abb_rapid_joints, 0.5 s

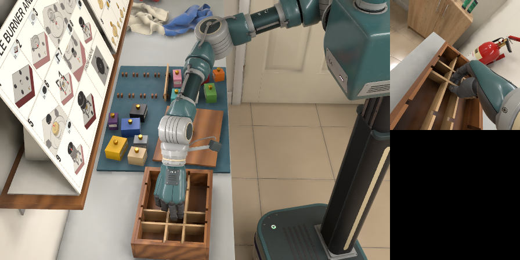R joints 73 8 -96 69 86 -38 -17, 563 187 52, 3 3 -100, 27 96 4, 2, tips 15 38 125, 24 55 125, 8 55 126, -9 40 58, -20 36 58. Torso joints 744. Base. Camera 647 893 1043, -13 -70 -70, -98 19 0
MoveAbsJ [73.2,7.7,-96.2,68.9,86.4,-38.0,-16.6], vmax, fine, tool0;
g_MoveTo 1.7;
Set_thumb [15.0,38.2,124.7];
Set_index [24.1,54.8,125.4];
Set_middle [8.3,54.9,125.9];
Set_ring [-9.3,40.0,58.5];
Set_little [-20.3,36.3,57.8];
Set_torso [743.7];
Set_base [0.0,0.0,0.0];

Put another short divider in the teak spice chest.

MoveAbsJ [77.1,11.2,-95.2,75.4,84.7,-40.6,-10.3], vmax, fine, tool0;
g_MoveTo 14.2;
Set_thumb [14.9,29.6,123.7];
Set_index [24.3,62.6,125.2];
Set_middle [7.4,64.0,124.9];
Set_ring [-9.4,40.1,60.3];
Set_little [-20.7,38.2,58.5];
Set_base [-0.1,-0.1,0.0];
